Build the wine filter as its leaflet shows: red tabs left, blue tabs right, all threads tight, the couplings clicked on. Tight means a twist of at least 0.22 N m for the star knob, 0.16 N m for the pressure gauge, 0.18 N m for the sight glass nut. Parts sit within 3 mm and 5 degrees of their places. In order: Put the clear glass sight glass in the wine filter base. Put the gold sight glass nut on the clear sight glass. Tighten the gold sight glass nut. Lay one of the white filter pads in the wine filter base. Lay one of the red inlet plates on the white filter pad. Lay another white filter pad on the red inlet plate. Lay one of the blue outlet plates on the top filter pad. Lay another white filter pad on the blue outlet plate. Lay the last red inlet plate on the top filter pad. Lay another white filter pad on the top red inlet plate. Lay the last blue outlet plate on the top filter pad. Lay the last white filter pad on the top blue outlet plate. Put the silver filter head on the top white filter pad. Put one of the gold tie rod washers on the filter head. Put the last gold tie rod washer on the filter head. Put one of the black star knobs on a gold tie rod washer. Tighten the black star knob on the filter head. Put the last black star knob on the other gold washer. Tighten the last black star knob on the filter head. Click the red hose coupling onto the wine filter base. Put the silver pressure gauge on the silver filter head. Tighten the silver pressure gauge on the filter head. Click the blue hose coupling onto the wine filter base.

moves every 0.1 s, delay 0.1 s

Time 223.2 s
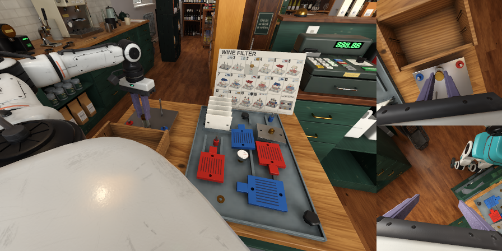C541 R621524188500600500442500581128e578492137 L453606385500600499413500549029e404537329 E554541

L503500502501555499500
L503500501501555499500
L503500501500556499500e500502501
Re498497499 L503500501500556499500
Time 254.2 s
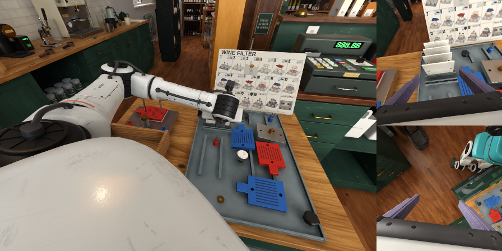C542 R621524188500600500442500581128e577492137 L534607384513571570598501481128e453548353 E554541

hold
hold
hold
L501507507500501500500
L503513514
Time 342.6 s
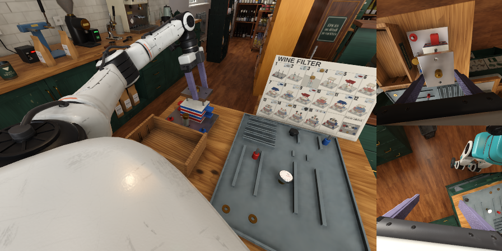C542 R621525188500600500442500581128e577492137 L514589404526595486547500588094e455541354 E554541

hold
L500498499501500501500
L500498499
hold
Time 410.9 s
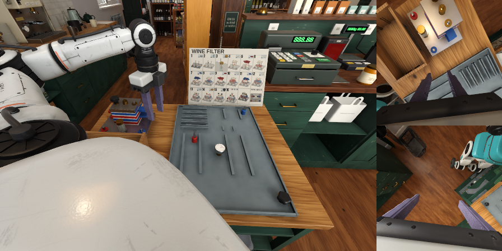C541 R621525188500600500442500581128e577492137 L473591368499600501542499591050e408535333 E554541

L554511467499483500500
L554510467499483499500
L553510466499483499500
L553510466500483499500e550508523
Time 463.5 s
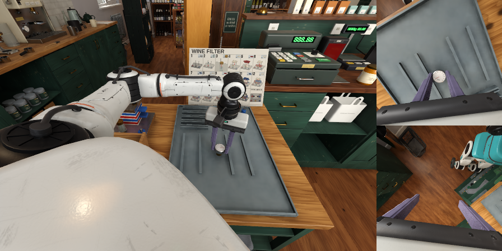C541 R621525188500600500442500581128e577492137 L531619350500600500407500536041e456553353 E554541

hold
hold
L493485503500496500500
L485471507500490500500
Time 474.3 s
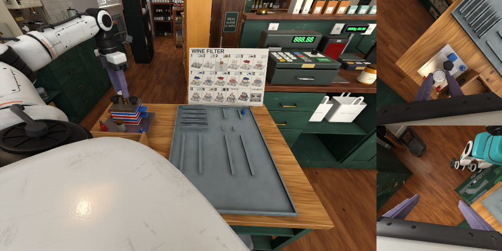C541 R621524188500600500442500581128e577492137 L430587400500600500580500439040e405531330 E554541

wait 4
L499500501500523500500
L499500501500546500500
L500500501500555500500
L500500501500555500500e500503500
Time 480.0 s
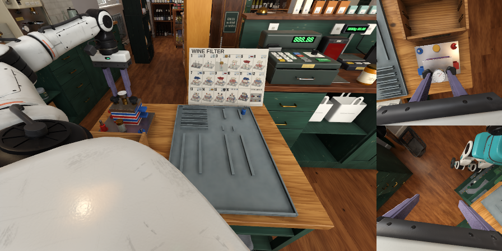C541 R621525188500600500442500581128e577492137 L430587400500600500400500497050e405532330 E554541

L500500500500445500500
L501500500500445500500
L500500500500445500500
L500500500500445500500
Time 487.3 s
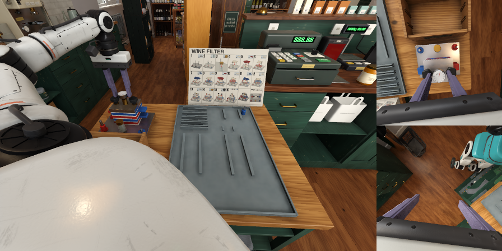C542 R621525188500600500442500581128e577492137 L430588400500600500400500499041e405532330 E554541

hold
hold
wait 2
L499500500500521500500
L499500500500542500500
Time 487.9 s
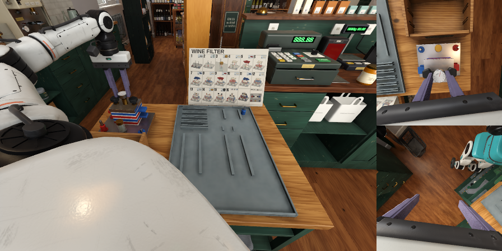C541 R621525188500600500442500581128e577492137 L430588400500600500400500502041e405532330 E554541

L499500500500550500500
L499500500500551500500e500504501
L499500500500552500500
L499500500500552500500
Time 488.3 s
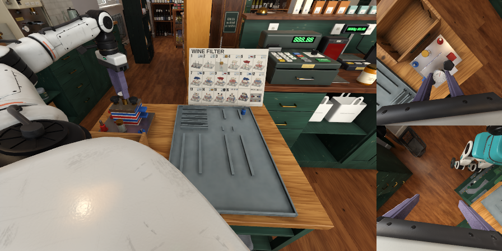C542 R621525188500600500442500581128e577492137 L430588400500600500428500569041e405533330 E554541

L499500500500551500500
L499500500500550500500
L499500500500546500500
L499500500500542500500
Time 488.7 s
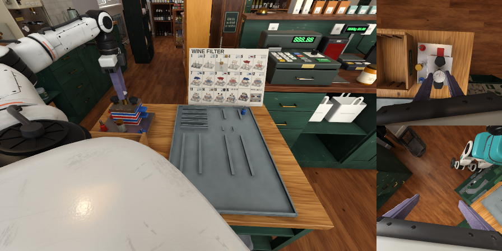C542 R621525188500600500442500581128e577492137 L430588400500600500495500600041e405533330 E554541

L499500500500540501500
L499500500500540501500
L499500500500541500500
L500500500500541500500
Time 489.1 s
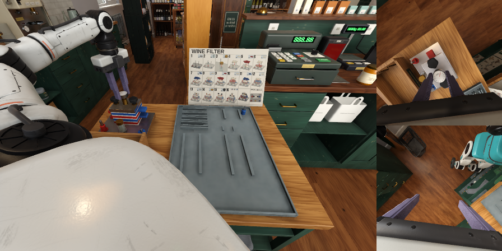C542 R621525188500600500442500581128e577492137 L430588400500600500551500586041e405532330 E554541

L501500499500543500500
L501500499500540500500
L500500499500525500500
L500500499500511500500
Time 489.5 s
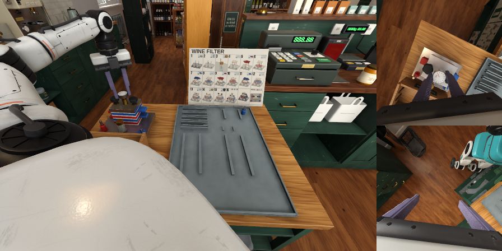C542 R621525188500600500442500581128e577492137 L430588400500600500588500547042e405532330 E554541

hold
L500500498
L500500498500502500511
hold
hold
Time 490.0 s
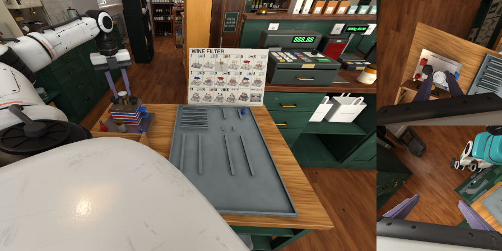C542 R621525188500600500442500581128e577492137 L430588400500600501590500543041e405532330 E554541

hold
L500498500
L501489500e502505503
L501480500
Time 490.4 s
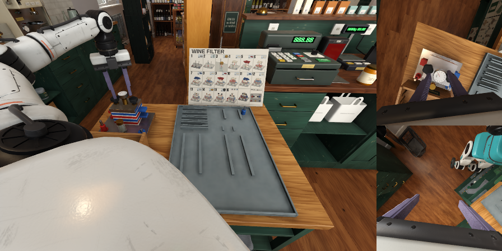C541 R621525188500600500442500581128e577492137 L430588400500600501591500542052e405532330 E554541

L500477500
L500480500
L500489500
L500497500
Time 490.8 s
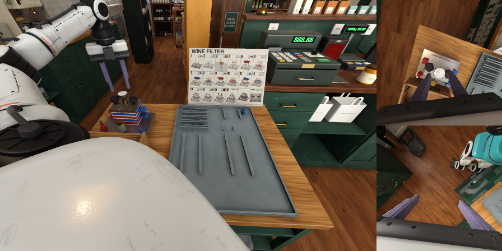C541 R621525188500600500442500581128e577492137 L430579400500600501591500542052e406533331 E554541

hold
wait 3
L501500501
hold
hold
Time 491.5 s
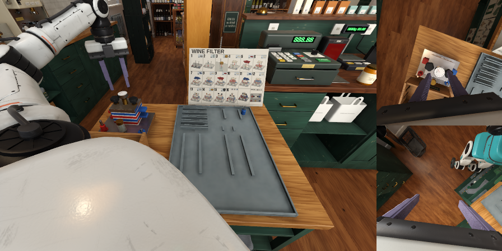C541 R621525188500600500442500581128e577492137 L430578400500600501591500542052e407533332 E554541

hold
B500500497
B500500489
B500500476
R500500499 L501500500 B500500463
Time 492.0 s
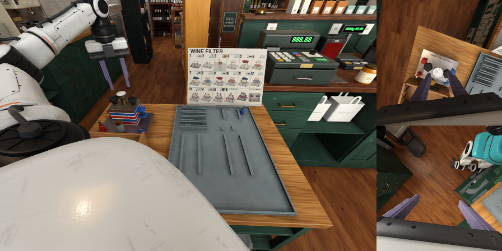C542 R621525188500600500442500581128e577492137 L430578400500600501591500542052e407533332 E554541

B500500452
L501500500 B500500443
L501500500 B500500435
B500500429
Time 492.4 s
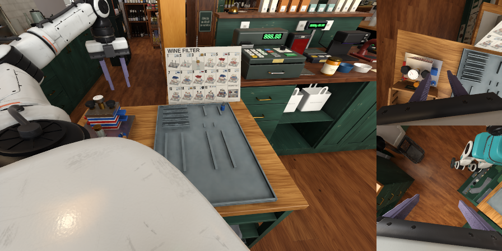C542 R621525187500600500442500581128e577492137 L431578400500600501591500542052e407533332 E554541

L501500500 B500500426
B500500424
B500500424
B500500427
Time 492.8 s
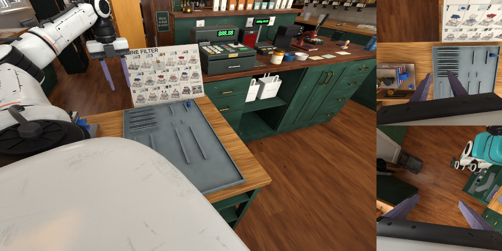C542 R621525187500600500442500581128e577492136 L431578400500600501591500542052e407533332 E554541

B500500432
R500500500 B500500439
B500500448
L499500500 B500500458
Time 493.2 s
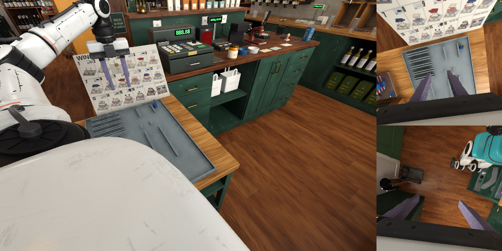C541 R621525187500600500442500581128e577492137 L431578400500600501591500542052e407533332 E554541

B500500469
L499500500 B500500482
L498500500 B501500494
R500500501 L498500500 B507500500
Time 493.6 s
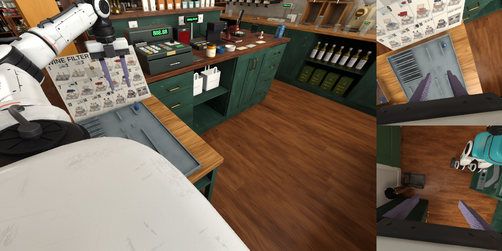C541 R621525187500600500442500581128e577492137 L431578400500600501591500542052e407533332 E554541

B518500500
B530500499
B540500499
B549500500
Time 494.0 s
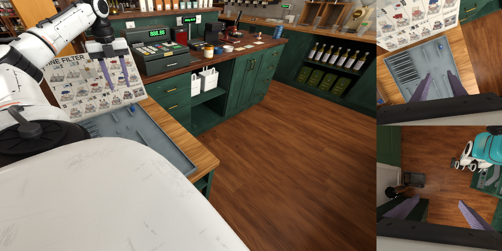C541 R621525188500600500442500581128e578492137 L431578400500600501591499542052e407533332 E554541

B556500500
B561500499
B564500499
B566500499
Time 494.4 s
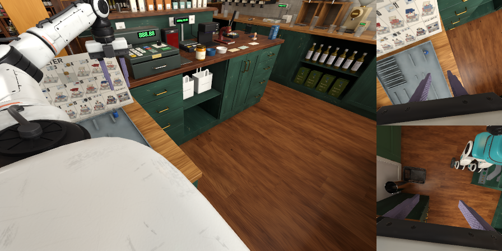C541 R621525188500600500442500581128e577492137 L430578400500600501591500542052e407533332 E554541

B565500499
B563500499
B558500500
B552500500
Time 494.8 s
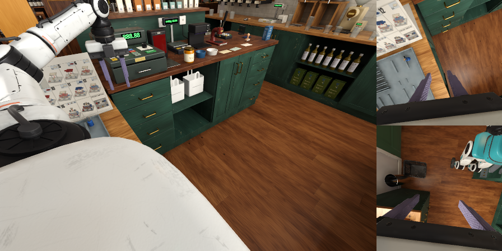C542 R621525188500600500442500581128e577492137 L430578400500600501591500542052e407533332 E554541

B544500499
B535500499
B525500500
B514500500
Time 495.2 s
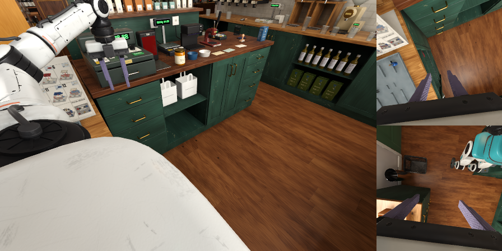C542 R621525188500600500442500581128e577492137 L430578400500600501591500542052e406533332 E554541

B504500503
B499500512
B499500526
R500500501 L499500500 B500500540
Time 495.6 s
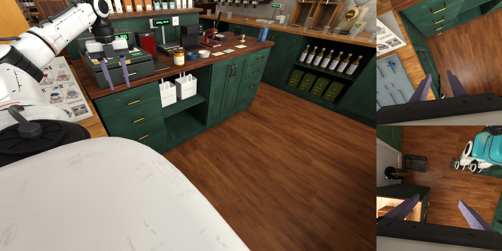C541 R621525188500600500442500581128e577492137 L430578400500600501591500542052e407533332 E554541

R501500502 L499501500 B501500552
R500500502 B501500561
L498500500 B500500568
L499500500 B500500572
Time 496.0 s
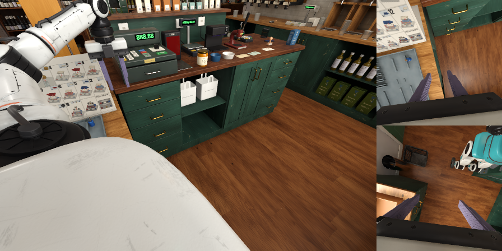C541 R621525188500600500442500581128e577492137 L430578400500600501591500542052e406533332 E554541

B500500573
B500500571
B500500565
B500500557
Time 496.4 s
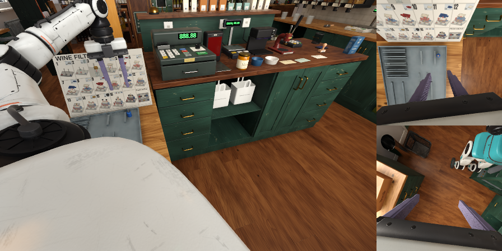C542 R621525188500600500442500581128e577492137 L430578400500600501591500542052e406533331 E554541

B500500546
R500500499 L501500500 B500500533
B500500519
R500500499 L502500500
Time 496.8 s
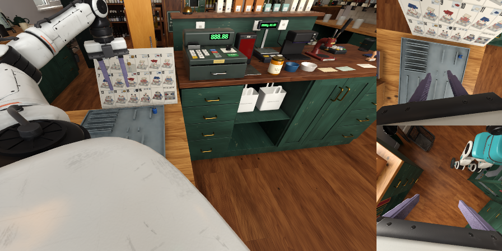C542 R621525188500600500442500581128e578492137 L430578400500600501591499542052e406533331 E554541

R500500499 L502499500
hold
L500500500
R500500500
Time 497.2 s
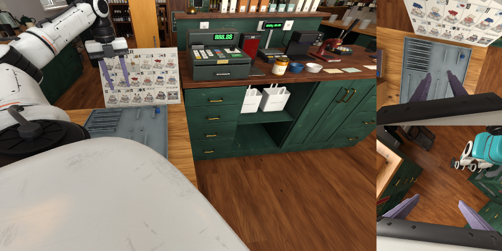C541 R621525188500600500442500581128e577492137 L430578400500600501591500542052e407533332 E554541

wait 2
E506500
E526500
E555500
E579500
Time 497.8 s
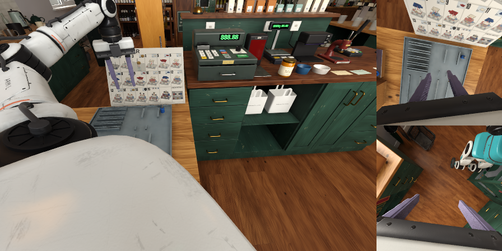C542 R618525181500600500446500584128e572492133 L440578404500600501593500536052e413533337 E557541

E583500
E564500
hold
hold
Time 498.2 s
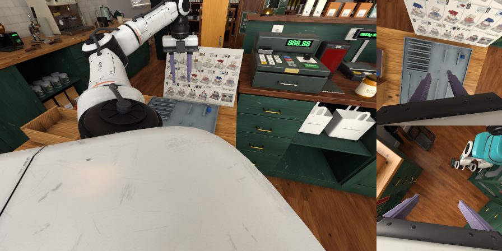C542 R597525146500600500476500597128e538492115 L498578414500600501600500505052e450533359 E576541

hold
hold
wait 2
L501499500
L506495501500499500500
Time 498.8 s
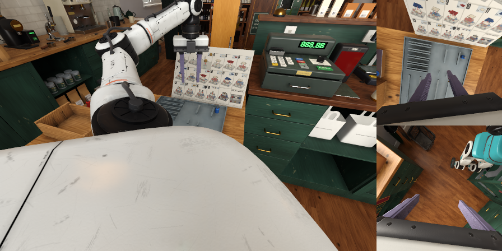C542 R594525143500600500479500598128e534492114 L503578414500600501600500502052e455533361 E577541

L514493503500498500484
L525508505500497500500
L533527506500497500500
L535537508500496501500
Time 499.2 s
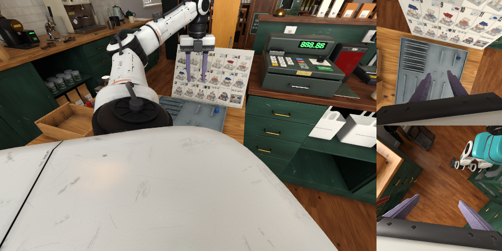C541 R594525143500600500479500598128e534492114 L511580415500600500600500506052e460534363 E577541

L536539508500496500500
L536539508500496499500
L535539507501496499500
L532535507501496500500
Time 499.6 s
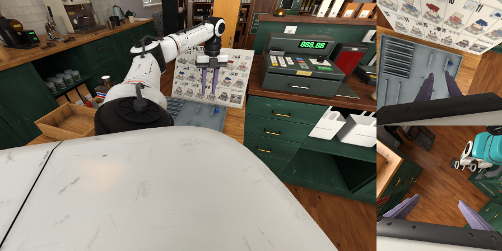C541 R594525143500600500479500598128e534492114 L527597418500600499599500512036e473538365 E577541

L528530506501496500500
L522522504
L514516503501499500500
L507508502
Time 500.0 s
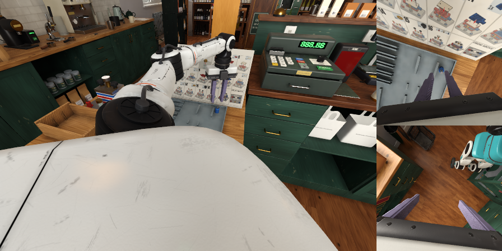C542 R594525143500600500479500598128e534492114 L538609420500600500599500516036e486543366 E577541

hold
L500500501
hold
hold
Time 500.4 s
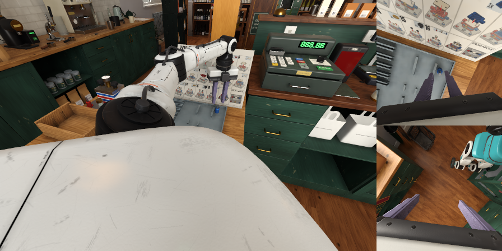C541 R594525143500600500479500598128e534492114 L539610421500600500599500516036e488544366 E577541

hold
L501510500500499499500
L501520499
L500522499
L500518500
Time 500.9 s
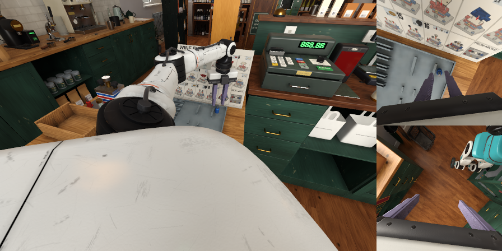C541 R594525143500600500479500598128e534492114 L539614421500600500599500517036e488545366 E577541

L500513500
L500508500500500500464
L501504500
hold
